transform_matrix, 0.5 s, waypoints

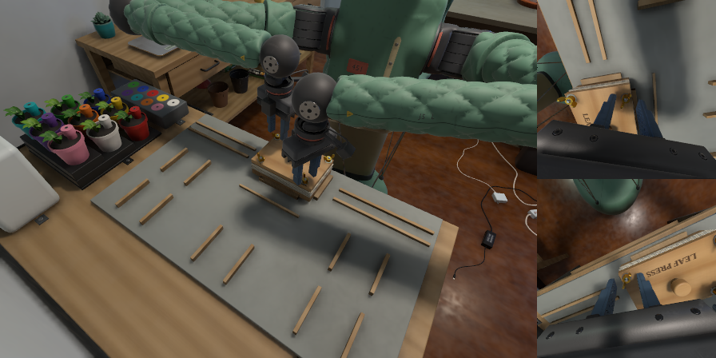R 490 -183 90, 0 0 -100, 39 92 0, 36. L 615 -62 91, 0 0 -100, 83 -55 0, 36. Camera 1068 40 598, -60 -26 -75, -40 92 0
right matrix: -0.921 0.390 0.000 0.490 0.390 0.921 -0.002 -0.183 -0.001 -0.002 -1.000 0.090; gripper: 0.036
left matrix: 0.553 0.833 0.003 0.615 0.833 -0.553 0.002 -0.062 0.003 0.001 -1.000 0.091; gripper: 0.036

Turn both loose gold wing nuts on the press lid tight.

right matrix: -0.745 -0.667 -0.001 0.490 -0.667 0.745 0.000 -0.183 0.001 0.001 -1.000 0.090
left matrix: -0.520 0.854 0.002 0.615 0.854 0.520 -0.003 -0.061 -0.004 0.000 -1.000 0.091
